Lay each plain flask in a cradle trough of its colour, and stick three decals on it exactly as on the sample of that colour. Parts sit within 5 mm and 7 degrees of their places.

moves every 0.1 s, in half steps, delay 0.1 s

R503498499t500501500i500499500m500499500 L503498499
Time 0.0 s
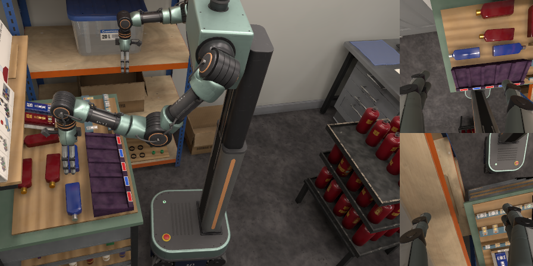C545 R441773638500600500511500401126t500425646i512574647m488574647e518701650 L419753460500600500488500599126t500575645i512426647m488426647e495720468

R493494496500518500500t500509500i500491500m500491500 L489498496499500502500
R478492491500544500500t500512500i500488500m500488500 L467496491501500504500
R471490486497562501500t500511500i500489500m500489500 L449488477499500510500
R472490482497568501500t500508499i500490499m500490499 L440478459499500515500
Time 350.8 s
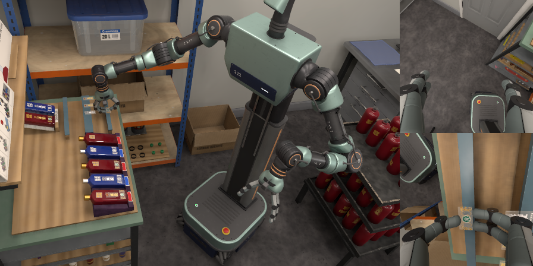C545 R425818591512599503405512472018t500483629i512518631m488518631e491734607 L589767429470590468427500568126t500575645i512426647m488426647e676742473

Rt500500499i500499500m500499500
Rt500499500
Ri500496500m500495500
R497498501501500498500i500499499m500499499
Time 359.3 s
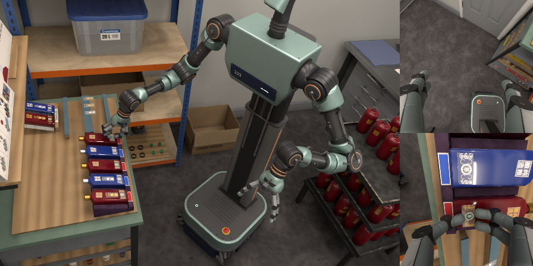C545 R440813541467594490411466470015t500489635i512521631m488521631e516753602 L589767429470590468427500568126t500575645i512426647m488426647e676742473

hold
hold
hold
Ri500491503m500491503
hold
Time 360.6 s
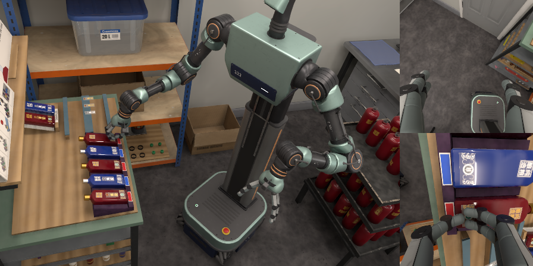C545 R440813541467594490411466470000t500488636i512503637m488504637e516754602 L589767429470590468427500568126t500575645i512426647m488426647e676742473

Ri500503505m500502505
Ri500506506m500505506
R503504503i500510506m500509506
R501506503502502494500i500515507m500514507
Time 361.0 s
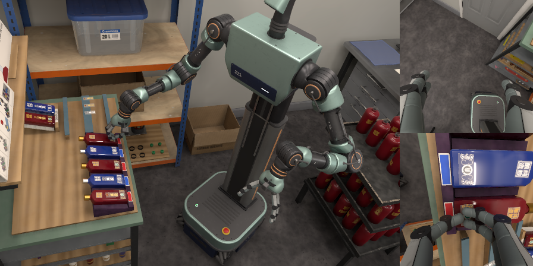C545 R440813541467594490411465470000t500487637i512501639m488501639e516754602 L589767429470590468427500568126t500575645i512426647m488426647e676742473

R501508503504502489500
R499510502504500489500
R497510501503500492500i500510506m500510506
Ri500509506m500511506
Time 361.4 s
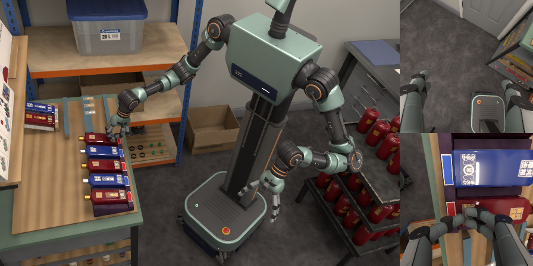C545 R441813541471595491409470470000t500488635i512506641m488505641e514753601 L589767429470590468427500568126t500575645i512426647m488426647e676743473

Ri500510506m500512506
R497512501i500512506m500515506
R501512503i500515506m500517506
R501512503501500498500i500517506m500519506
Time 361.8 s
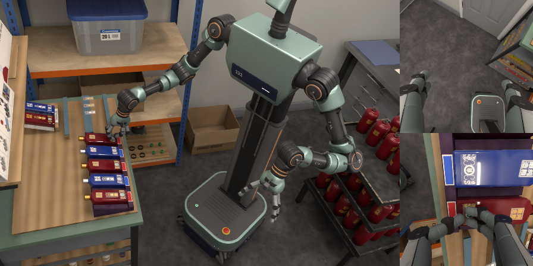C545 R441812541473596492409471470002t500488635i512507643m488507643e514753600 L589767429470590468427500568126t500575645i512426647m488426647e676743473

R501510504
R499504504502500494500
R495496503503500491500
R490484499505500485500i500498502m500496502
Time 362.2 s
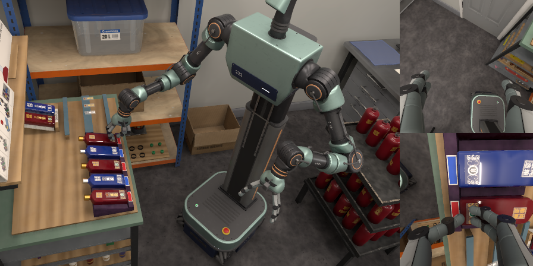C545 R442812541474596492409473470010t500488635i512514645m488516646e514753601 L590767429470590468427500568126t500575645i512426647m488426647e676743473

R486474497506500481500i500493501m500489501
R492478499504500487500i500491499m500486499
R499488502i500497499m500495499
Rm500501499 L505498504
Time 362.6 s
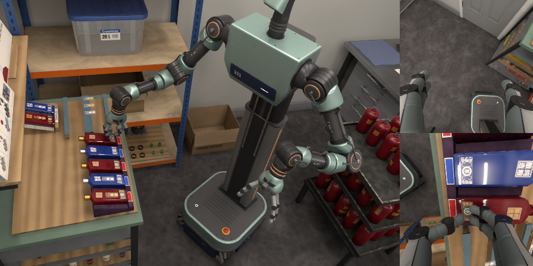C545 R440808541484599496406484469006t500488635i512512648m488511648e509751597 L588767429471590468427500568126t500575645i512426647m488426647e676743473

Rm500504499
Ri500501500
hold
R505502497499502497500
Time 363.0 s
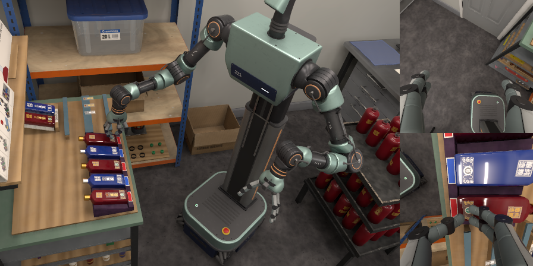C545 R441808541484599496406484469007t500488635i512512647m488512646e508751597 L589767429470590468427500568126t500575645i512426647m488426647e676742473

R513508494501504492500
R513512492501504490500
R508512494
R503512499501502498500
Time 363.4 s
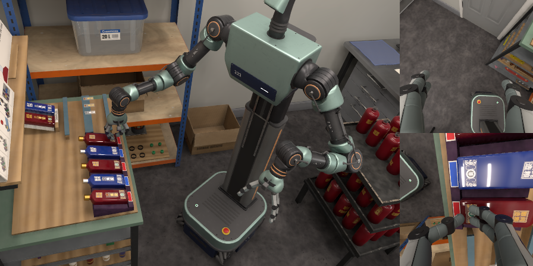C545 R442810540489599497405489471007t500488635i512512647m488513646e508751594 L589767429470590468427500568126t500575645i512426647m488426647e676743473

R500512500
R500510500i500501500
R501510503i500504501m500501501
R503504503i500506502m500503502
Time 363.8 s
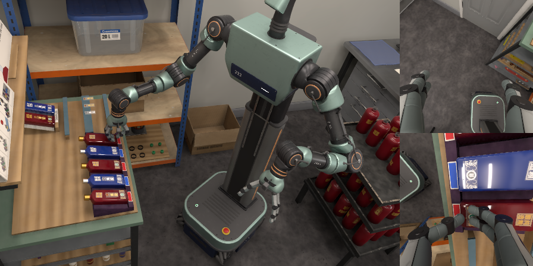C545 R442811539489599497405489471006t500488635i512511646m488512646e508751593 L589767429470590468427500568126t500575645i512426647m488426647e676742473

R505496504i500508502m500504503
R507486504i500509503m500505504
R507476504
R508472503i500499500m500499500
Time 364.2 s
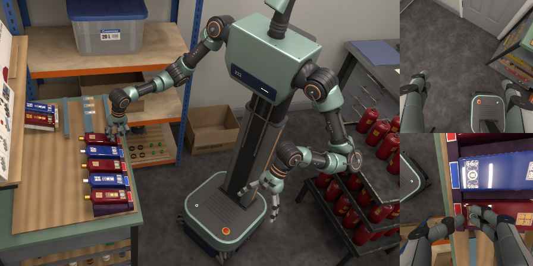C545 R443810539490599497405489471011t500488635i512517648m488515648e509751594 L589767429470590468427500568126t500575645i512426647m488426647e676743473

R509474503i500495499m500497498
R507482504i500494498m500496497
R503490503m500498498
hold
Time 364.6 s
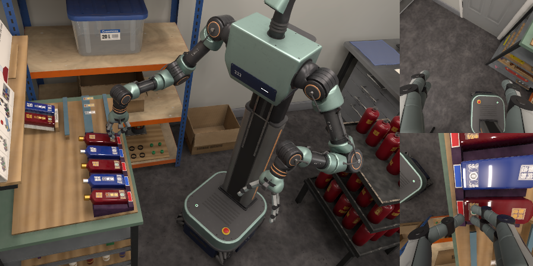C545 R444805540490599497405489471009t500488635i512516647m488514648e508751596 L589767429470590468427500568126t500575645i512426647m488426647e676742473

hold
Ri500499500
Rt500497502i500502501m500503501
Rt500483510i500517505m500517505
Rt500460514i500539505m500539505
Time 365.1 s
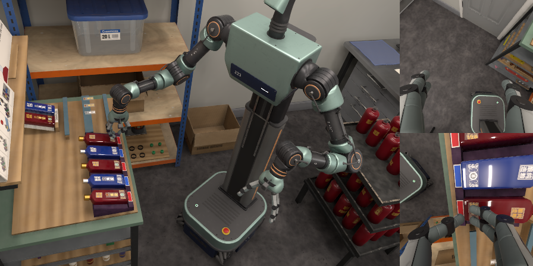C545 R444805540490599497405489471009t500488635i512514647m488513647e508751596 L589767429470590468427500568126t500575645i512426647m488426647e676743473

Rt500446509i500547501m500548501
Rt500454501i500544495m500545495
Rt500472496
hold
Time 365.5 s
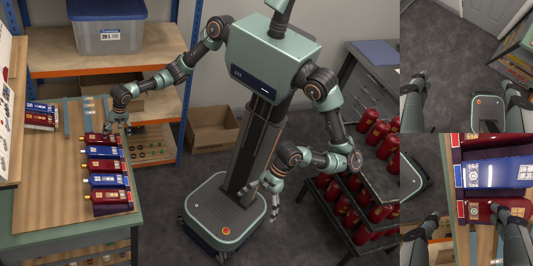C545 R444805540490599497405489471107t500436649i512560651m488560651e508751596 L589767429470590468427500568126t500575645i512426647m488426647e676742473

hold
Rt500499499
R496490511t500508500i500492500m500492500
R490474530499500504500t500512500i500489500m500488500
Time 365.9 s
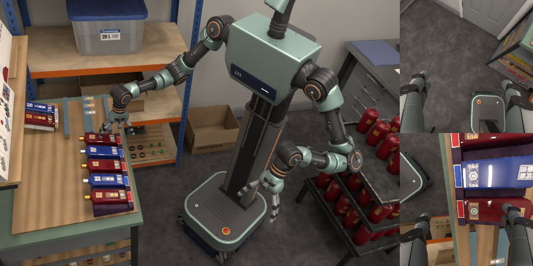C545 R444805540490599497405489471126t500425646i512573647m488574647e508751596 L589767429470590468427500568126t500575645i512426647m488426647e676742473

R477466556497500508500t500511500i500489500m500489500
R463470580496500511500t500509499i500490499m500490499
R451480596495500515500t500506499i500490499m500490499
R444488604494500517500t500505500i500489500m500489500
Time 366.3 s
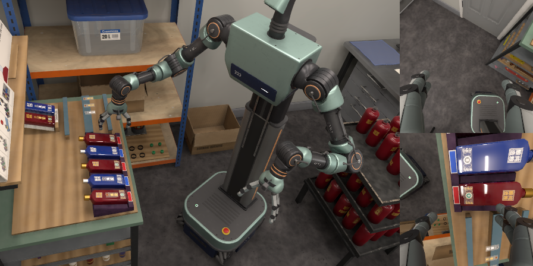C545 R439800550485599496405484472105t500438646i512560647m488560647e505745609 L589767429470590468427500568126t500575645i512426647m488426647e676742473

R440492604494500519500t500506500i500488500m500488500
R439498602494500519500t500507500i500488500m500488500
R439502602493500521500t500508500i500488500m500488500
R439506602493500521500t500509500i500488500m500488500
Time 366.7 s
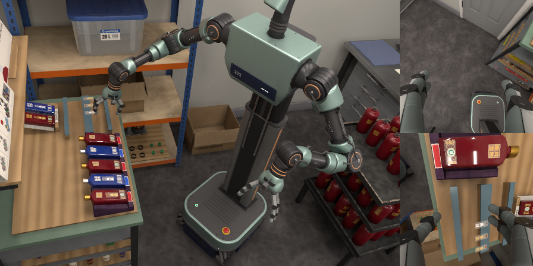C545 R426798571472596492408471473083t500445646i512546647m488546647e500729630 L589767429470590468427500568126t500575645i512426647m488426647e676743473

R439512596494500519500t500509500i500488500m500488500
R438520591496500518500t500509500i500488500m500488500
R445526577497500514500t500509500i500488500m500488500
R456532557497500509500t500511500i500495500m500495500
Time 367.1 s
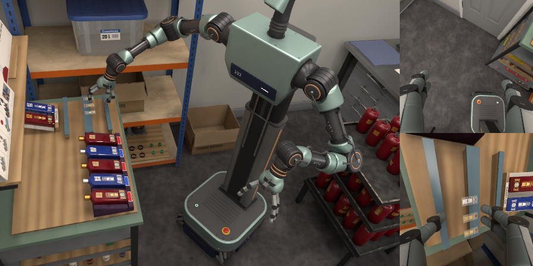C545 R414801589461591488413459474062t500455646i512534647m488534647e498718638 L589767429470590468427500568126t500575645i512426647m488426647e676743473

R473526531498500506500t500512500i500495500m500495500
R489514513t500512500i500497500m500497500
Rt500503499i500497499m500497499
Rt500512496i500489497m500489497
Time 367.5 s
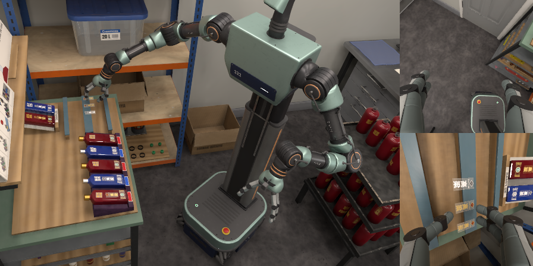C545 R405807600456589486415453475038t500469646i512525647m488525647e498723635 L588767429471590468427500568126t500575645i512426647m488426647e676743473

Rt500503500i500498500m500498500
Rt500512497i500493498m500493498
Rt500499502i500504502m500504502
R504496499t500499501i500504501m500504501
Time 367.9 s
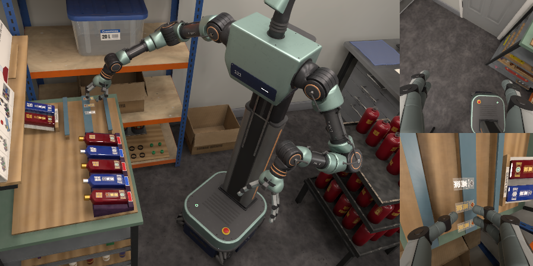C545 R405807600455588486415453475025t500477644i512519645m488519645e498723635 L589767429470590468427500568126t500575645i512426647m488426647e676743473

hold
hold
hold
hold
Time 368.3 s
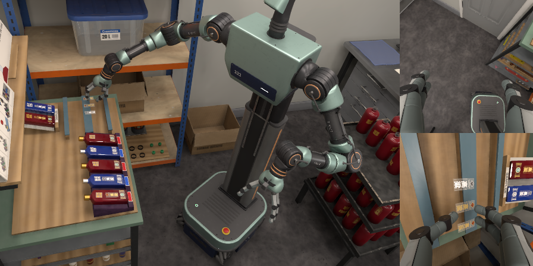C545 R405807600455588486415453475029t500476645i512522646m488523646e499722635 L589767429470590468427500568126t500575645i512426647m488426647e676743473

R500516500
R499532502499502502500
R500538500
R498530499
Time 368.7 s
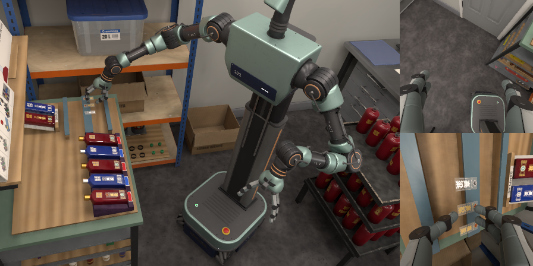C545 R405811600455588486415453476029t500476645i512523646m488523646e499726633 L589767429470590468427500568126t500575645i512426647m488426647e676743473

R495524496
R492518497
R491512497
R489506496
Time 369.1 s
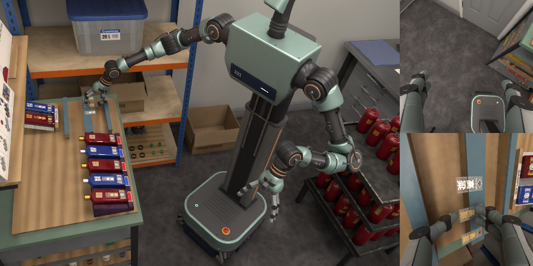C545 R403817599455588486415453476029t500476645i512523646m488523646e499731627 L589767429470590468427500568126t500575645i512426647m488426647e676743473

hold
hold
hold
R504494501t500504500i500495500m500495500
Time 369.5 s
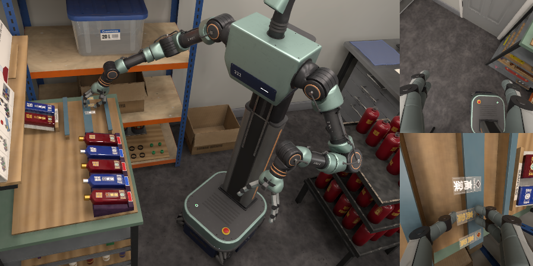C545 R402817599455588486415453476029t500476645i512523646m488523646e499732624 L589767429470590468427500568126t500575645i512426647m488426647e676743473

hold
R504494501t500504500i500495500m500495500
R506492502t500504500i500495500m500495500
R506492502t500504500i500495500m500495500
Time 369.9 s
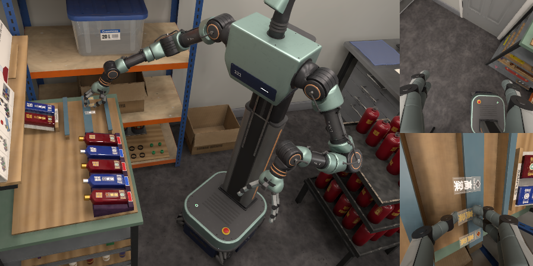C545 R402817599455588486415453476022t500480645i512519647m488519646e499732625 L589767429470590468427500568126t500575645i512426647m488426647e676743473

R506492502t500504500i500495500m500495500
R504492501t500504500i500495500m500495500
R506492502t500504500i500495500m500495500
Rt500504500i500495500m500495500
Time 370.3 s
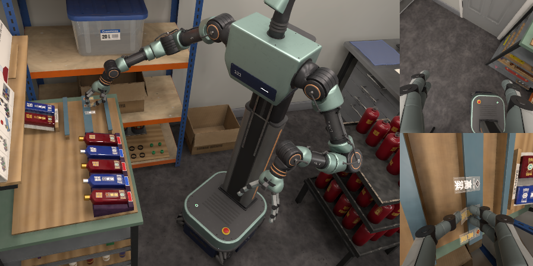C545 R403815599455588486415453476010t500485645i512512647m488512647e499731627 L589767429470590468427500568126t500575645i512426647m488426647e676743473

R504494501t500504500i500495500m500495500
R504494499t500504500i500495500m500495500
R504494499t500504500i500495500m500495500
Rt500504500
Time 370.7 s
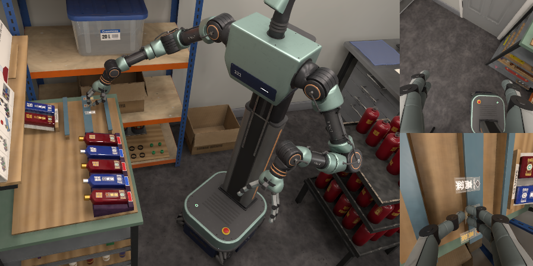C545 R403815599455588486415453476001t500489645i512507647m488508647e499730628 L589767429470590468427500568126t500575645i512426647m488426647e676743473

R501494503t500505500i500499500m500499500
R501490503t500503498i500497498m500497498
R500482500t500505497i500494497m500494497
R498470499t500507496i500491496m500491496
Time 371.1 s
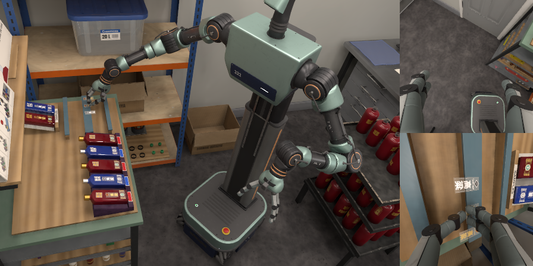C545 R403814599455588486415453476000t500491646i512506647m488506647e499730629 L589767429470590468427500568126t500575645i512426647m488426647e676743473

R496460499i500493497m500493497
R496452501
R500450500
R503466499
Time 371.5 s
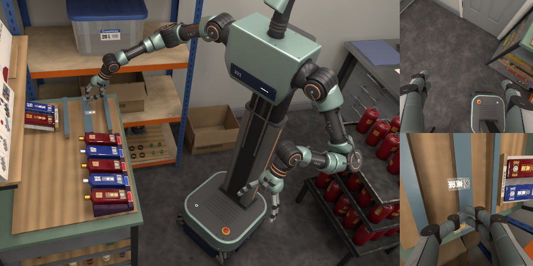C545 R402807599455588487415453476000t500491645i512505646m488505646e498724633 L589767429470590468427500568126t500575645i512426647m488426647e676743473

hold
hold
hold
R508482482
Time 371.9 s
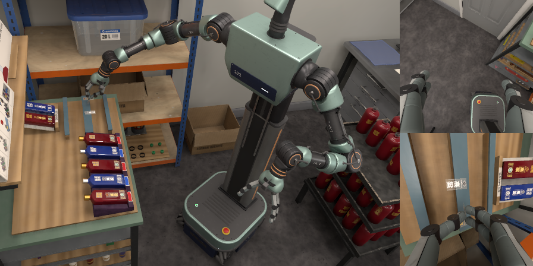C545 R402803599455588486415453476000t500491645i512505646m488505646e497721635 L589767429470590468427500568126t500575645i512426647m488426647e676743473

R520468460499500504500
R530460434499500508500
R541464415499500510500
R545470401497498509500
